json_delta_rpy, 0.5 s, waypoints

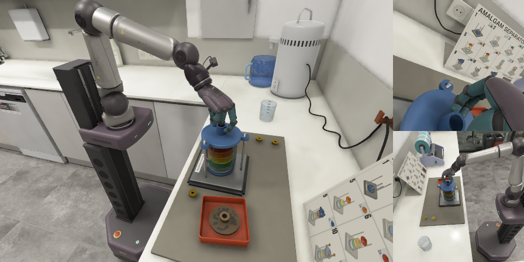R 577 -106 215, 2 -1 -100, 95 -32 2, 32, tips 15 21 125, 24 68 126, 6 68 125, -10 42 56, -22 42 51. Base. Camera 689 -626 567, -29 76 -57, 94 33 -5

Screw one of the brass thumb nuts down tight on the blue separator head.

{"arm": {"position": {"x": 10.9, "y": 19.8, "z": 76.8}, "rotation": {"roll": -0.1, "pitch": 0.0, "yaw": 5.9}, "grip": 0.58, "thumb": {"thumb_x": 0.0, "thumb_y": -10.5, "thumb_z": 0.0}, "index": {"index_x": 0.1, "index_y": 14.3, "index_z": -1.0}, "middle": {"middle_x": 0.0, "middle_y": 15.1, "middle_z": 0.1}, "ring": {"ring_x": 0.1, "ring_y": -1.6, "ring_z": 5.9}, "little": {"little_x": 0.7, "little_y": -2.6, "little_z": 7.7}}, "base": {"forward": 0.1, "left": -0.1, "turn_left": 0.0}}
